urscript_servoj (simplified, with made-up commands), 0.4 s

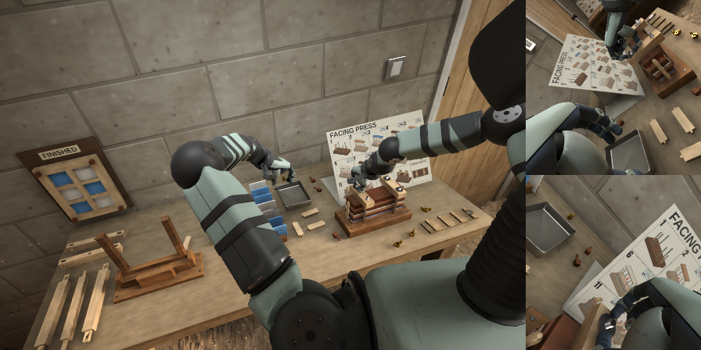R joints 118 6 45 89 41 9 -10, 597 -47 149, 2 0 -100, 100 6 2, 10, tips 15 23 90, 14 55 92, 5 38 54, -9 35 48. L joints 131 33 25 85 7 -35 -75, 581 209 219, 0 0 -100, -54 84 0, 41, tips 13 -12 105, 20 -66 105, 5 -66 105, -8 -34 55. Torso joints 749. Base. Camera -93 236 779, 79 4 -61, -4 -99 -12
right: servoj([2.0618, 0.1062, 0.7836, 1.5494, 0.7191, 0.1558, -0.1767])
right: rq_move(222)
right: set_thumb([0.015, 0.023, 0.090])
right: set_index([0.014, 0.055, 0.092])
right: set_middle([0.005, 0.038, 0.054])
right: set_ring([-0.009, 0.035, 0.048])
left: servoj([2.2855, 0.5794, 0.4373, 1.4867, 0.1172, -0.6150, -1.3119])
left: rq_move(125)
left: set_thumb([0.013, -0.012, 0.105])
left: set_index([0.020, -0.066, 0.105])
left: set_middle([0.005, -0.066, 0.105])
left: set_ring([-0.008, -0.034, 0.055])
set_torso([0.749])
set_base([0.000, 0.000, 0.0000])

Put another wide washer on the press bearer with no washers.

right: servoj([2.0649, 0.1061, 0.7849, 1.5504, 0.7211, 0.1536, -0.1755])
right: rq_move(216)
right: set_thumb([0.015, 0.022, 0.090])
right: set_index([0.014, 0.056, 0.092])
right: set_ring([-0.009, 0.036, 0.048])
left: rq_move(124)
left: set_index([0.020, -0.067, 0.105])
left: set_middle([0.005, -0.067, 0.105])
set_base([0.000, 0.000, 0.0001])
